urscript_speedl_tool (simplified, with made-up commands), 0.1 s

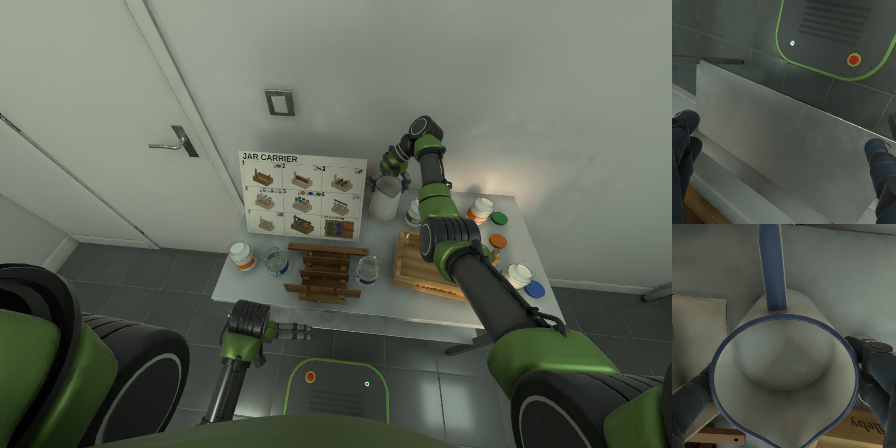R 188 657 609, 0 100 0, 100 0 8, 88, tips 0 -53 145, 12 51 147, -12 52 147. L -146 800 138, 48 88 3, -87 48 -7, 126, tips 0 75 145, 12 -74 147, -12 -74 147. Base. Head 6 55. Camera 788, 0 82 57, 100 0 0

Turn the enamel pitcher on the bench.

right: speedl(in_tool([0.000, 0.000, 0.000, 0.00, 0.00, 0.00]), a=5)
right: rq_move(107)
right: set_thumb([0.000, 0.012, -0.009])
right: set_index([0.000, -0.024, -0.008])
right: set_middle([0.000, -0.033, -0.009])
left: speedl(in_tool([0.000, 0.000, 0.000, 0.00, 0.00, 0.00]), a=5)
left: rq_move(0)
left: set_thumb([0.000, 0.000, 0.000])
left: set_index([0.000, 0.000, 0.000])
left: set_middle([0.000, 0.000, 0.000])
set_base([0.000, 0.000, 0.00])
set_head([0.00, 0.00])
